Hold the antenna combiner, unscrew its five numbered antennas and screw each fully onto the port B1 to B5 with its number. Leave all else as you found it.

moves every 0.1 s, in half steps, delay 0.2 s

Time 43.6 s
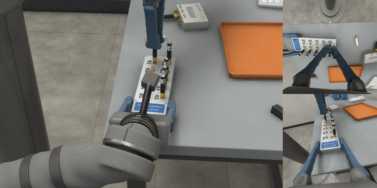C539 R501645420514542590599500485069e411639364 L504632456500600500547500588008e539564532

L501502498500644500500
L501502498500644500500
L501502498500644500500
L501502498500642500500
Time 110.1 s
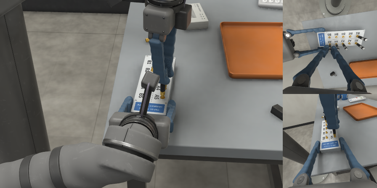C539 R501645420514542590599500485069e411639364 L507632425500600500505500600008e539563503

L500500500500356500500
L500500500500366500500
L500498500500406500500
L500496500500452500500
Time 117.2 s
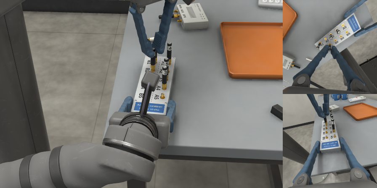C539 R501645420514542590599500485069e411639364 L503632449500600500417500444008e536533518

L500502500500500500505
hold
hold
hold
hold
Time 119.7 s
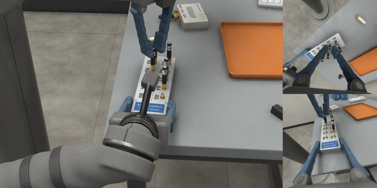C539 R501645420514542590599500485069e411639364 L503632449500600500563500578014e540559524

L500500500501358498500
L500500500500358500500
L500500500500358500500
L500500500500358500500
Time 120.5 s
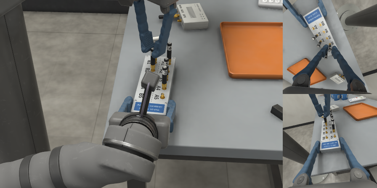C539 R501645420514542590599500485069e411639364 L503632449500600500418500557014e539574524

hold
hold
L500500500500500500487
hold
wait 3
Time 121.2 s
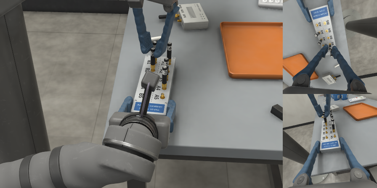C539 R501645420514542590599500485069e411639364 L503632449500600500414500552014e539574524

hold
L500500500500508500500
L500500500500548500500
L500500500500594500500
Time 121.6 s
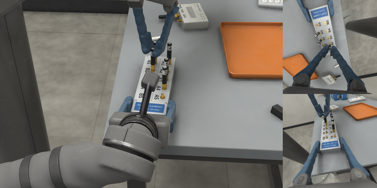C539 R501645420514542590599500485069e411639364 L503632449500600500416500554008e539574524

L500500500500626500500
L500500500500638500500
L500500500500640500500
L500500500500642500500
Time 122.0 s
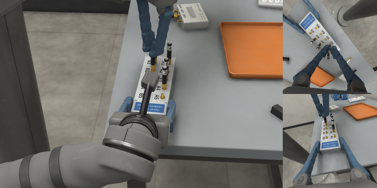C539 R501645420514542590599500485069e411639364 L503632449500600500464500593008e539568524

L500500500498642499500
L500500500498642499500
L500500500498642499500
L500500500500642500500
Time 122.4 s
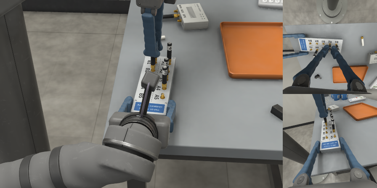C539 R501645420514542590599500485069e411639364 L503632449500600500546500589008e540560524

L500500500500642500500
L500500500500642500500
L500500500500642500500
L500500500500642500500
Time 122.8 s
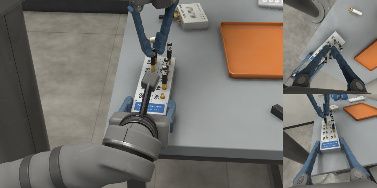C539 R501645420514542590599500485069e411639364 L503632449500600500597500523008e539553523

L500500500500642500500
L500500500500642500500
L500500500500642500500
L500500500500642500500
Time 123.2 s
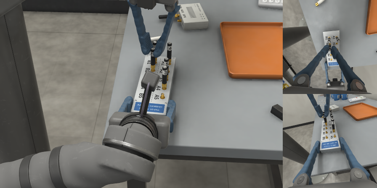C539 R501645420514542590599500485069e411639364 L503632449500600500574500433008e539546521

L500500500500642500500
L500500500500642500500
L500500500500642500500
L500500500500644500500
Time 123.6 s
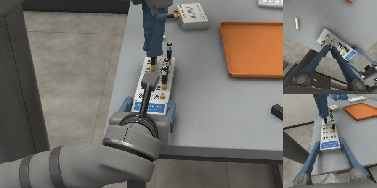C539 R501645420514542590599500485069e411639364 L503632449500600500509500400008e537540520

L500500500500644500500
L500500500500634500500
L500500500500594500500
L500500500500548500500
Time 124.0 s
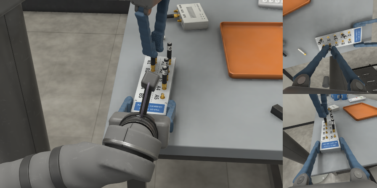C539 R501645420514542590599500485069e411639364 L503632449500600500425500434008e536535518

hold
hold
hold
L500500500500500500510
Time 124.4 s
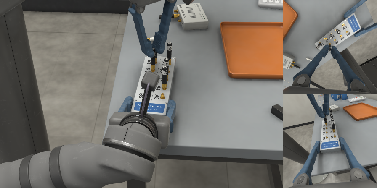C539 R501645420514542590599500485069e411639364 L503632449500600500417500444008e536533518

L500500500500500500505
hold
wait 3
L500500500500492500500
L500500500500452500500
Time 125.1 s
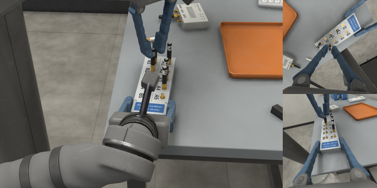C539 R501645420514542590599500485069e411639364 L503632449500600500417500444014e536534518

L500500500500408500500
L500500500500374500500
L500500500500362500500e507524508
L500502500500358500500
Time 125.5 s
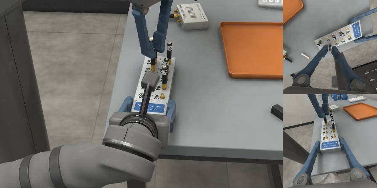C539 R501645420514542590599500485069e411639364 L503632449500600500448500414014e536536519

L498500499500358500500
L499500502500358500500
L500500500498358499500
L500502500501358498500
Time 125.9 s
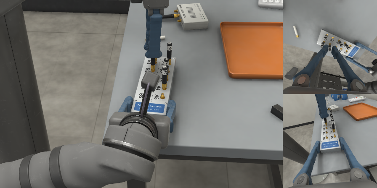C539 R501645420514542590599500485069e411639364 L503632449500600500531500405014e538541520

L500500500501358498500
L500500500500358500500
L499500502500358500500
L500500500500358500500
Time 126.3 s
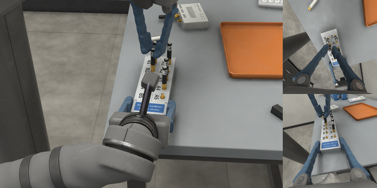C539 R501645420514542590599500485069e411639364 L502632449500600500592500461014e539547521

L501500498500358500500
L500500500501358498500
L500502500501358498500
L500500500501358498500
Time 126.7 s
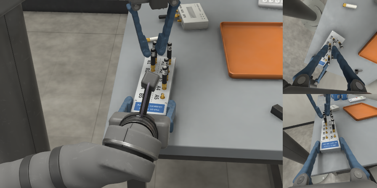C539 R501645420514542590599500485069e411639364 L503632449500600500590500544014e540555523

L500500500500358500500
L500500500500358500500
L500502500500358500500
L500502500501358498500
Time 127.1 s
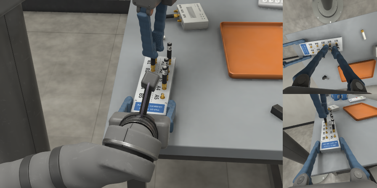C539 R501645420514542590599500485069e411639364 L503632449499600500515500599014e540562524

L500500500501358498500
L500500500501358498500
L500500500500366500500
L500500500500404500500
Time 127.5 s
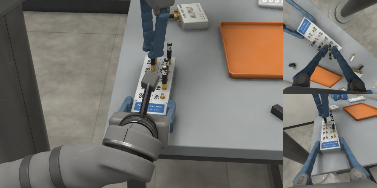C539 R501645420514542590599500485069e411639364 L503632449500600500435500576014e539571524

hold
hold
hold
hold
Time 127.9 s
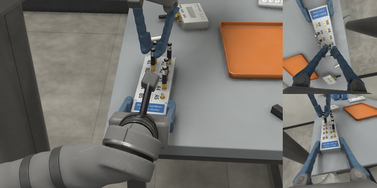C539 R501645420514542590599500485069e411639364 L503632449500600500414500552014e539575524

L500500500500500500487
hold
hold
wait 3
L500500500500508500500
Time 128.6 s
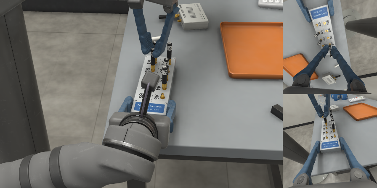C539 R501645420514542590599500485069e411639364 L503632449500600500414500552008e539575524

L500500500500548500500
L500500500500594500500
L500500500500626500500
L500500500500638500500
